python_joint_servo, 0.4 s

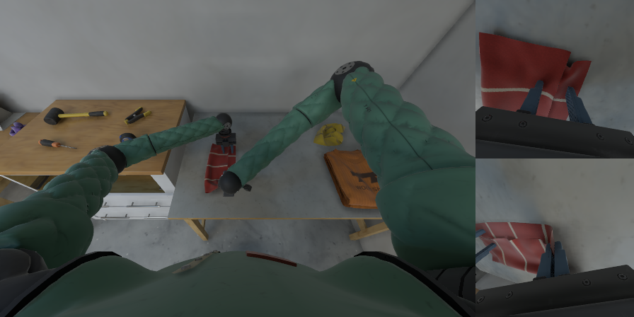R joints 88 14 -132 125 -148 67 42, 511 55 836, 42 14 -90, -91 -1 -42, 3. L joints 55 30 -76 92 66 -86 59, 745 59 817, -9 -7 -99, 0 -100 7, 40. Torso joints 802. Base. Head 0 53. Camera 139 2 1552, 60 0 -80, 0 -100 0
right.servo_j([1.535, 0.240, -2.306, 2.189, -2.580, 1.172, 0.739])
right.gripper.move(0.003)
left.servo_j([0.960, 0.527, -1.328, 1.611, 1.152, -1.494, 1.026])
left.gripper.move(0.040)
torso.move(0.802)
base.move(0.000, 0.000, 0.000)
head.move(0.000, 0.919)

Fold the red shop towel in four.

right.servo_j([1.535, 0.240, -2.306, 2.189, -2.581, 1.173, 0.739])
right.gripper.move(0.001)
left.servo_j([0.966, 0.542, -1.339, 1.616, 1.160, -1.483, 1.022])
left.gripper.move(0.020)
head.move(-0.001, 0.919)
